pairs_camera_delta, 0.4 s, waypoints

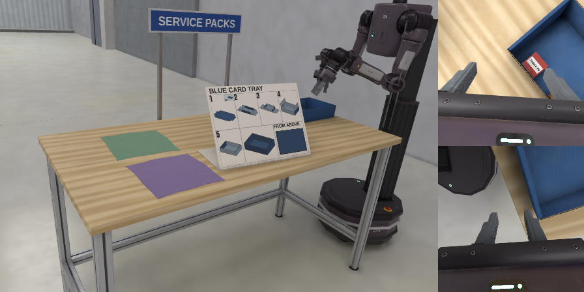R 606 -327 2049, -6 93 37, -94 7 -32, 42. L 485 -273 1749, -53 81 27, 14 -23 96, 109. Base. Camera 533, 7 -93 -37

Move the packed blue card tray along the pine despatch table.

R: position x=+0 y=+32 z=-56 rotation rx=+0.5 ry=-10.9 rz=-4.4 grip=-9 | L: position x=-5 y=-1 z=-8 rotation rx=+5.4 ry=-9.7 rz=-1.5
